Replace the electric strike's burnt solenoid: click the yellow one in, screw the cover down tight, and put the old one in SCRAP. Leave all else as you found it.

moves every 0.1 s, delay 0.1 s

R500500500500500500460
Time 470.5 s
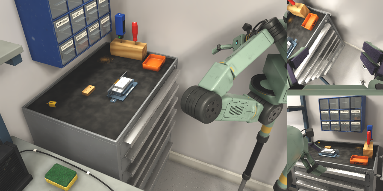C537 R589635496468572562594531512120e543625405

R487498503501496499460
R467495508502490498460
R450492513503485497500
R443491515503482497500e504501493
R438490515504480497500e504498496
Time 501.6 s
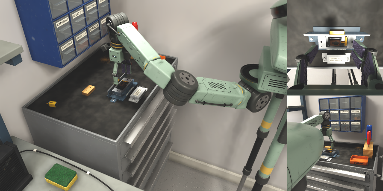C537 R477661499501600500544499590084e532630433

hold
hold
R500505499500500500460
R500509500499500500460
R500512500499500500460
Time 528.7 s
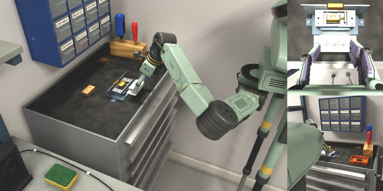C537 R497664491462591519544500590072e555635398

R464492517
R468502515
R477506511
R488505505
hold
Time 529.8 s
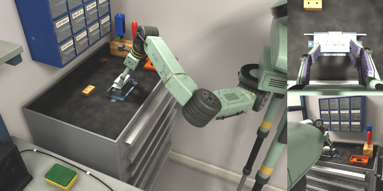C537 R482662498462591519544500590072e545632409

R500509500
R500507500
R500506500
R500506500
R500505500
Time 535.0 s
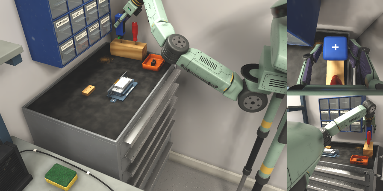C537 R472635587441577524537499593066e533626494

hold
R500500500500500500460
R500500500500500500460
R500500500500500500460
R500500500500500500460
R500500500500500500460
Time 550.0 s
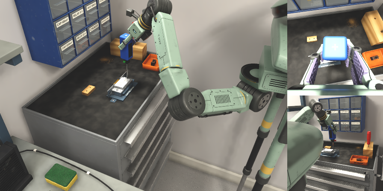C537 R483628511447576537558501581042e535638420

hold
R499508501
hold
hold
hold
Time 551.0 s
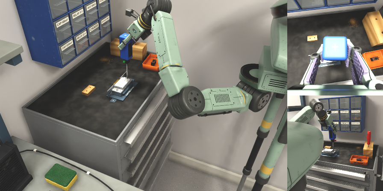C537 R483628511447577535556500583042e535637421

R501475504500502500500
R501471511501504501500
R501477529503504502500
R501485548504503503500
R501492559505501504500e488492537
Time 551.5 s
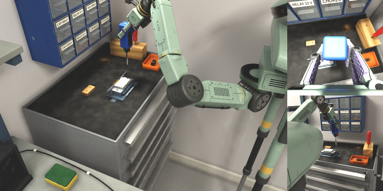C537 R483616519448576540559498580042e535630427

R502494560506501504500
R502494561506501504500
R501494561506501503500
R500494563505500503500
R497494563503498502500e493499558
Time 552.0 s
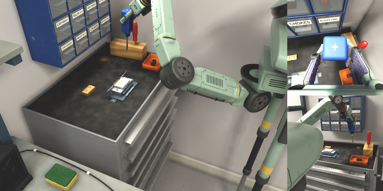C537 R484614550445569547561495579042e530625447

R488495563499492499500e500493575
R481497561496487496500e512485585
R480496548495486497500e520484579
R484497534495488498500e522492568
R484499526495490498500
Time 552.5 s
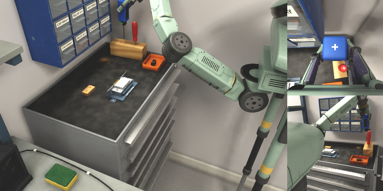C537 R477612579442574534547496588042e534619484

R487503522496491497500
R492511516497493499500
R495515509498496500500
R496511502
hold
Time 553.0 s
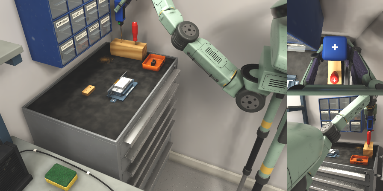C537 R473617588441577523537501593042e545618507

hold
hold
R500511500
R500522500
R499530499
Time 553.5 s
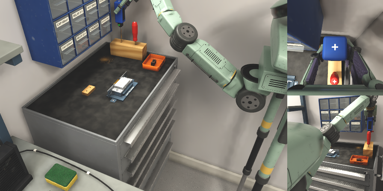C537 R473619588441577523537501593042e543619506

R500530499
R501528499
R501525499501500500500
R500514499
hold
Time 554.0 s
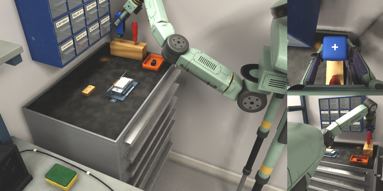C537 R472634588440577523537500593042e534628497

hold
hold
hold
hold
R500499500500500500520
hold
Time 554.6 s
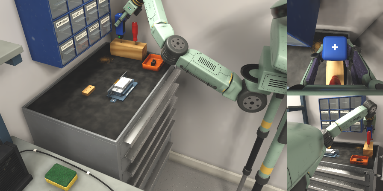C537 R472634588441577523537500593042e533629497

hold
R500501500
hold
hold
hold
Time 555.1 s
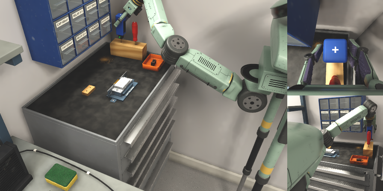C537 R472634588441577523537500593062e534628497

hold
R508490497
R517479494
R526470490
R532471488
R537478486
R539488485e497495485
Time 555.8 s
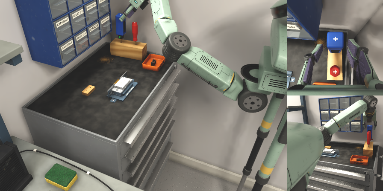C537 R482624584440577524537500593062e535623493

R534493487
R528496490
R516498494
R506500498
hold
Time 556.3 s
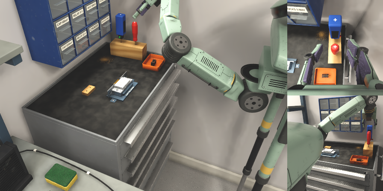C537 R497620578440576524537500593062e534621487

hold
hold
hold
R500500500
hold
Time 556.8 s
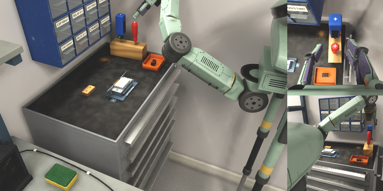C537 R497620578441577523537500593062e534621487

hold
hold
hold
hold
hold
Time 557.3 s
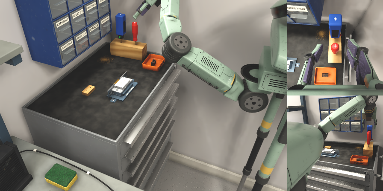C537 R497620578441577523537500593062e534621487

done
